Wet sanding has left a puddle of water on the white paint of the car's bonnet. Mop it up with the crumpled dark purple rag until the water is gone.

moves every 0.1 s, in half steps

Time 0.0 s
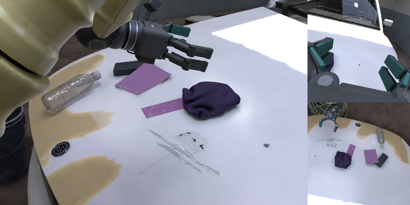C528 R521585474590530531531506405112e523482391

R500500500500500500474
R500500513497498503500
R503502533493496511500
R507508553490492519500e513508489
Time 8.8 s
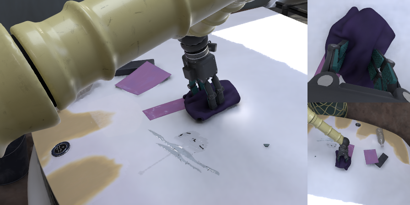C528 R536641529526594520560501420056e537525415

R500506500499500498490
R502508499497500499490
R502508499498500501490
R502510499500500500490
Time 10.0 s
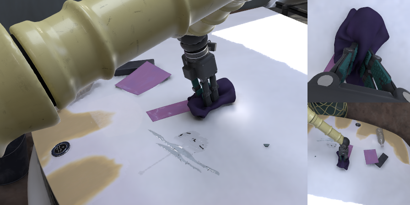C528 R536641529526594520560501420017e537525416

R502510499500500500491
R502510499499500498492
hold
hold
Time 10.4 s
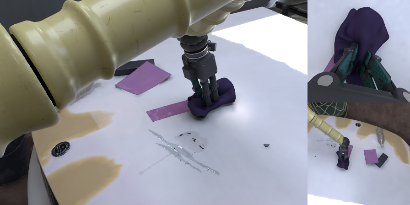C528 R536641529526594520560501420016e537525416

hold
R502512499
hold
hold
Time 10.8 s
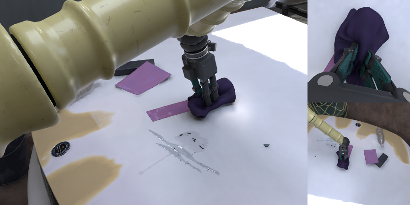C528 R536641529526594521560501420016e537525416

R502508499
R502492499
R502472499e503490490
R499448498e504480482
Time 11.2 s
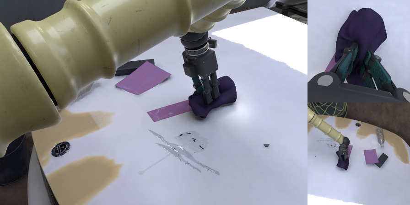C528 R536637529526594520560500420016e537524415

R497428497e501468478
R493414492e499460473
R489410483e502456463
R483426459e508458452
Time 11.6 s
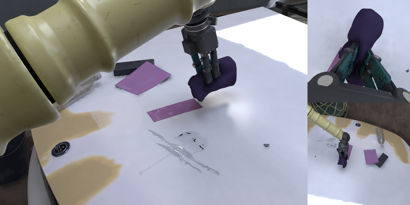C528 R535619526527594521560501420016e538516408

R475446437e513462442
R467476421e517472436
R464502413e519482440
R463520411e518490444
